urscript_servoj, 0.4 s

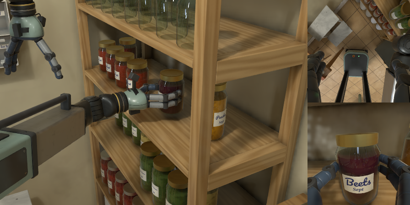R joints 0 80 181 -101 -45 -165, 816 -346 86, 71 -70 0, -70 -71 0, 73, tips 0 -45 145, 12 45 147, -12 45 147. L joints -19 112 228 0 -112 109, 621 -25 189, 0 0 -100, 0 -100 0, 126, tips 0 75 145, 12 -74 147, -12 -74 147. Torso joints 715. Camera -93 -580 496, 86 27 -43, 29 -96 -1
servoj([0.0076, 1.3907, 0.181, -1.7545, -0.7873, -2.8859]) # right
rq_move(108) # right
set_thumb([0.000, -0.045, 0.145]) # right
set_index([0.012, 0.045, 0.147]) # right
set_middle([-0.012, 0.045, 0.147]) # right
servoj([-0.3288, 1.9494, 0.228, -0.0009, -1.9491, 1.8989]) # left
rq_move(0) # left
set_thumb([0.000, 0.075, 0.145]) # left
set_index([0.012, -0.074, 0.147]) # left
set_middle([-0.012, -0.074, 0.147]) # left
set_torso([0.715])

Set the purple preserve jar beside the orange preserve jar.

servoj([0.0660, 1.3792, 0.202, -1.7918, -0.7328, -2.8505]) # right
rq_move(138) # right
set_thumb([0.000, -0.012, 0.138]) # right
set_index([0.012, 0.015, 0.142]) # right
set_middle([-0.012, 0.015, 0.142]) # right
